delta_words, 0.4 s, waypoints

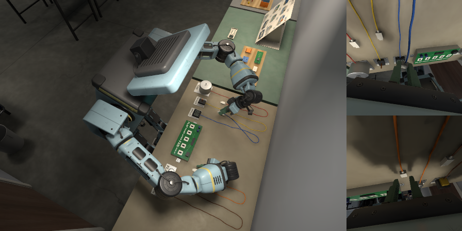R 109 1043 242, -62 76 20, -31 -1 -95, 28. L 260 957 558, -58 81 7, -52 -31 -80, 17. Base. Camera 1081, -2 87 49, 100 3 0

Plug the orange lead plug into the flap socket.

R left 6 down 22 away 2 tipaway 0 L right 0 close 17 B500500500
